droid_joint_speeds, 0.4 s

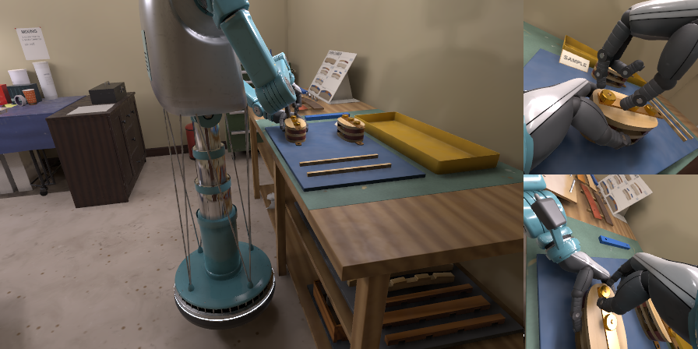R joints 22 23 -60 118 7 -76 38, 348 -29 957, 0 -1 -100, 88 47 0, 17, tips 16 25 124, 15 69 125, 6 43 74. L joints 29 25 -83 75 20 15 96, 340 -62 901, -25 -92 -31, -97 24 6, 70, tips 16 -3 125, 22 -90 125, 5 -87 125. Torso joints 467. Base. Camera -218 -1164 1266, 32 85 -41, 93 -37 -5

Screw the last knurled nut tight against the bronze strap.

[0.81, 0.31, -0.43, -0.52, 2.09, 0.78, -2.32, 0.83, 0.000, 0.000, 0.000, 0.000, 0.000, 0.000, 0.000, 0.000, 0.000, 0.00, 0.00, 0.00, 0.00, 0.00, 0.00, 0.00, 0.42, 0.000, 0.000, 0.000, 0.000, 0.000, 0.000, 0.000, 0.000, 0.000, 0.000, 0.000, 0.000, 0.000]
